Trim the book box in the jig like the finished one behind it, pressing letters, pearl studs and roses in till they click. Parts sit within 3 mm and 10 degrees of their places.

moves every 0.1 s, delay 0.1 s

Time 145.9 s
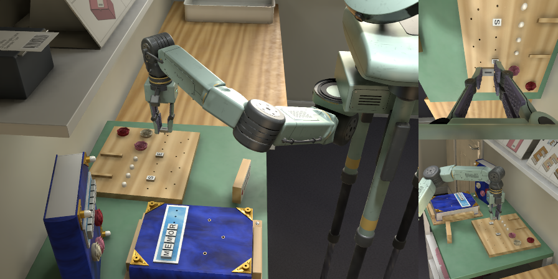C535 R464680514500600501401500515023e528638452

R508501439
R508501438
R508501439500500499500
R509500438
R509500437
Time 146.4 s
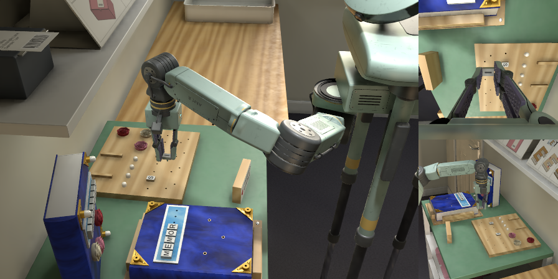C535 R468680481500600501401500515023e545642438

R509500439499501500500e526509484
R508501439
R508503440e526497491
R508507444e524494494
R507509455
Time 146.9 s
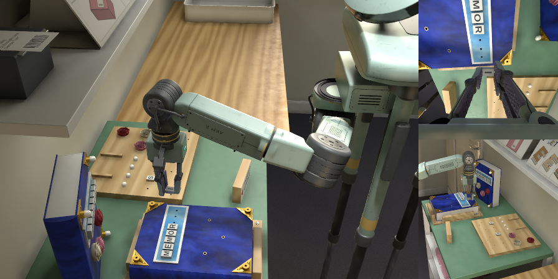C535 R473682447500600500401500516023e558644432

R504513468
R502514481
R501511492
R500507498
R500504500
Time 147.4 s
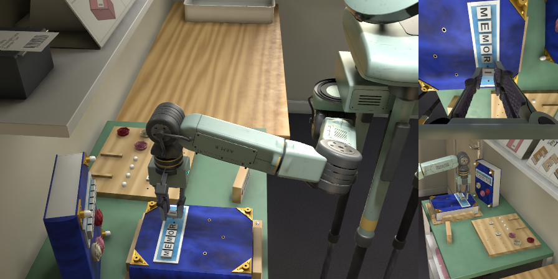C535 R474687440500600500401500516023e561647430

hold
hold
R500500500
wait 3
R500501500
R501503500
R501505500
R501506500
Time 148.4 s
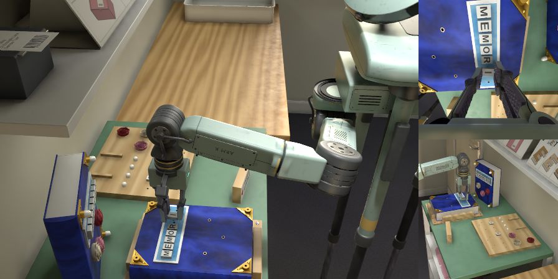C535 R474689440500600500401500516023e562647430

R500506500
R500505500
R500505500500498500500
R500505500500496500500
R500505500500496500500
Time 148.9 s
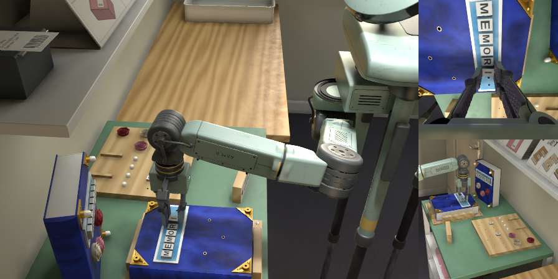C535 R474691440500600500401500514023e562649429

hold
R500500500500501500500
hold
hold
hold
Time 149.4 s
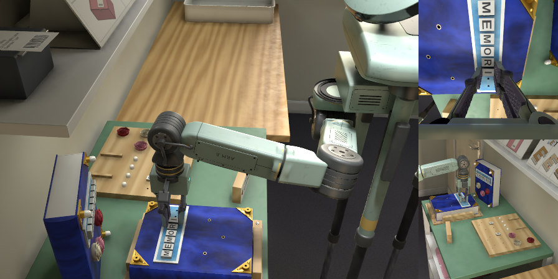C535 R474692440500600500401500513023e562649429

hold
hold
R500505501
R500510501
R500513501
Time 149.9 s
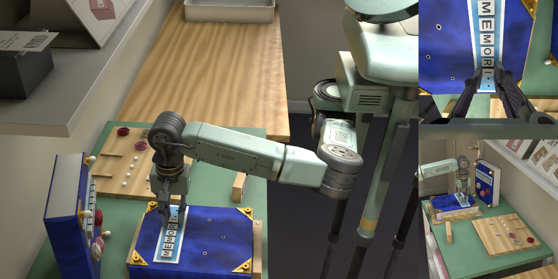C535 R474692440500600500401500513023e562649429

R500515500
R500515501
R500513501
R500506501
R500499501
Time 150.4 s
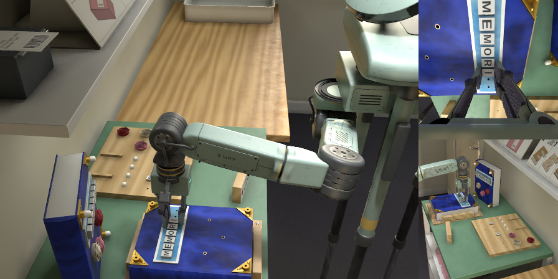C535 R474693440499600499401499513023e563649429

R500498501
hold
hold
R500499500500500500500
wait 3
R500500500
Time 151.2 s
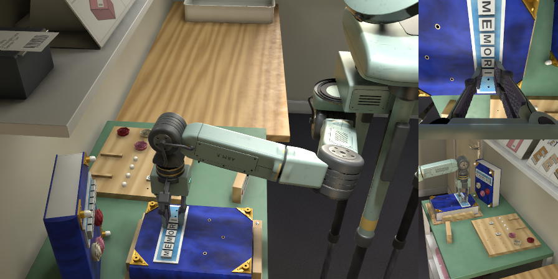C535 R474693440500600500401500513023e563649429

hold
hold
hold
R500500500500500500510
R500500500500500500508
hold
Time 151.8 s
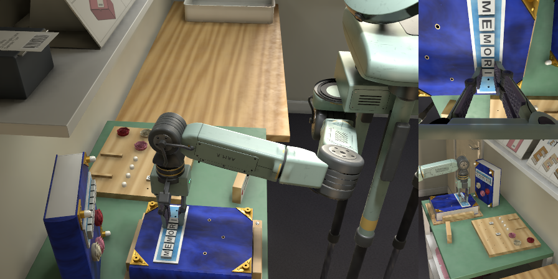C535 R474693440499600500401500513028e563649429

hold
hold
hold
R500489501
R499478506501500499503
R495477524
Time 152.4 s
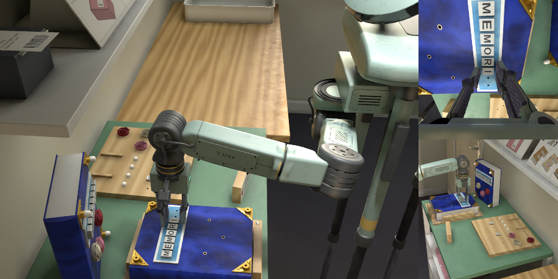C535 R474688440500600500401500513033e562647430

R491483543
R489491556
R488496562500501500500
R487499564
R487500564
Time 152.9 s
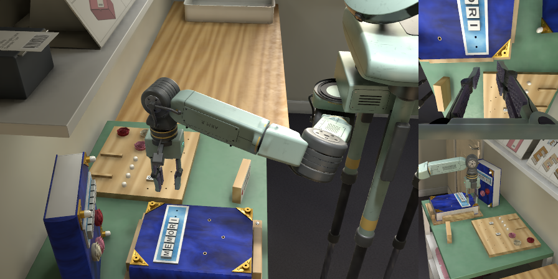C535 R469683469500600500401500514034e550641436

R487500563
R487500563e467496521
R487500564e465497524
R488502561
R487507562500501501500
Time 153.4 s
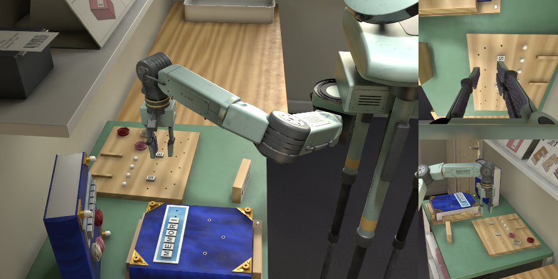C535 R462684502501600500401501514034e532638449

R488515559
R491526546
R494533532
R497529516
R498522507
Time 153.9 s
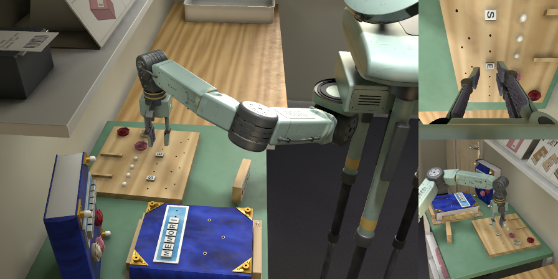C535 R458697524500600499401500515034e520641459

R499515501
R500508500
hold
R500502500
hold
